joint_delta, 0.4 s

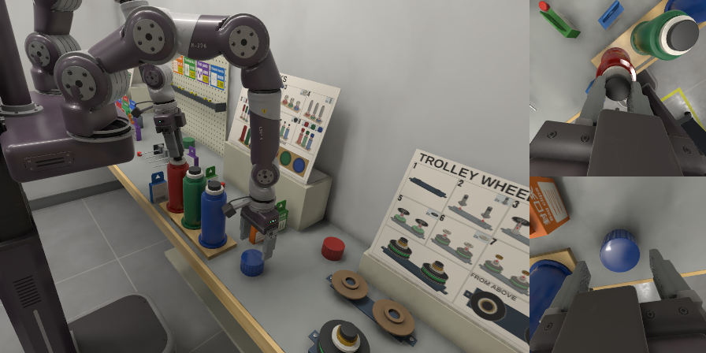R joints 42 55 20 98 2 7 -42, 329 -427 82, -1 1 -100, -3 -100 -1, 84. L joints -49 14 39 110 -2 5 3, 289 -70 225, 14 -15 -98, -74 -67 0, 33. Torso joints 848. Base. Camera -95 -855 598, 63 63 -46, 74 -66 10

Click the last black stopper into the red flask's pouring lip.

L500505504497495494506490 B500500500
